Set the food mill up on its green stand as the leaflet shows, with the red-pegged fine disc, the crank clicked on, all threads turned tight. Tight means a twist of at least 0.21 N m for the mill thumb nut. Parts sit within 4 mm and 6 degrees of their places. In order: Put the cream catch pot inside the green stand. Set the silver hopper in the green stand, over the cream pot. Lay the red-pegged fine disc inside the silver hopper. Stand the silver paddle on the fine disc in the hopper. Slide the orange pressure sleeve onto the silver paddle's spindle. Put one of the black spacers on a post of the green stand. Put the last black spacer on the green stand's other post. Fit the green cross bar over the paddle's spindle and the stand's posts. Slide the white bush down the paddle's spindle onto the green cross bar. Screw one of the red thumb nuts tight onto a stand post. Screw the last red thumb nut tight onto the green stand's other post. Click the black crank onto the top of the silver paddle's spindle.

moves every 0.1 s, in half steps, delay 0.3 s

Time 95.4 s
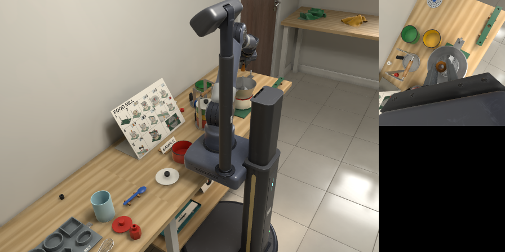C535 R573724715492587549599501516023e547634617

hold
R497498497
R496498496
R497498497
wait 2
R503522500
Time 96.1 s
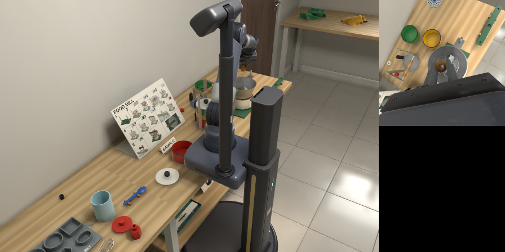C535 R573724715492587549599501516023e547633616

R504544502
R504544502501500499500
R501528499
R500520497
R499522499
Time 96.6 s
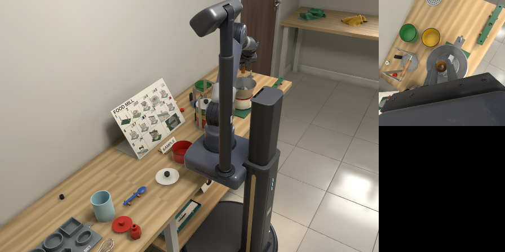C535 R573728715492587549599501516023e548635618

R499532499
R499542499
R499546499
R499546499
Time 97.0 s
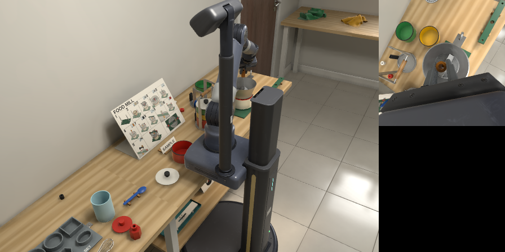C535 R573734715492587549599500516023e549637621

R499544499
R499540499
R499530499
R499520499
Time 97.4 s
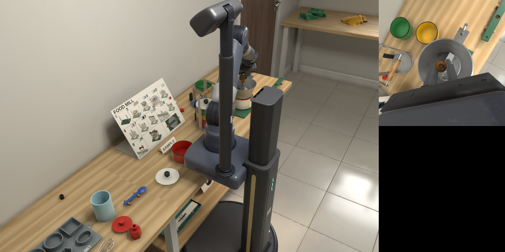C535 R573744715492587549599500516023e551640625

R500510497
R500502497
hold
hold
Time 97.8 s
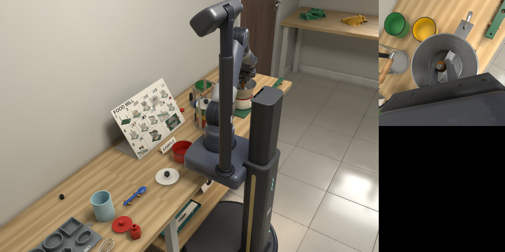C535 R573751715492587549599500516023e552643628

R499498499500500500518
hold
hold
hold
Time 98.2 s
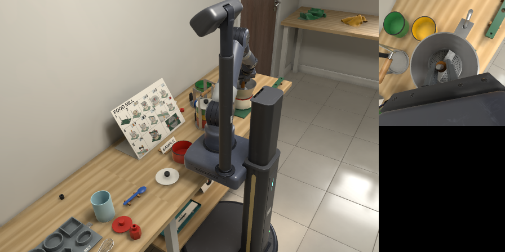C535 R573752715492587549599500516024e552644628

R500472500
R500422500
R495382494494504500503
R486362485487512498500
